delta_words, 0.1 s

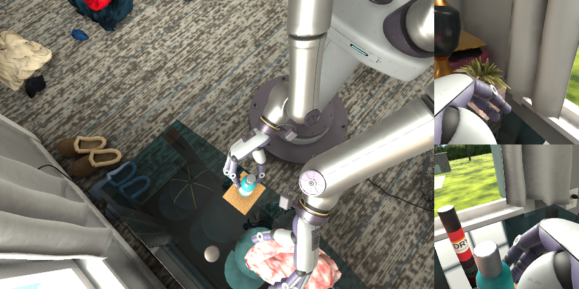R 86 767 172, 10 73 -68, -99 0 -15, 40, tips 17 22 137, 25 80 139, 5 78 138, -14 73 134. L 112 667 -37, -61 76 -23, -36 0 93, 90, tips 16 2 137, 27 -104 138, 6 -105 138, -17 -105 134. Camera 1412, 0 94 34, 100 0 0

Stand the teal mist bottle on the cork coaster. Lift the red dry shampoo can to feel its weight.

R up 1 open 17t500489500i501510499m500511500r498514500 L right 0 close 1t500500500i500500500r500500500
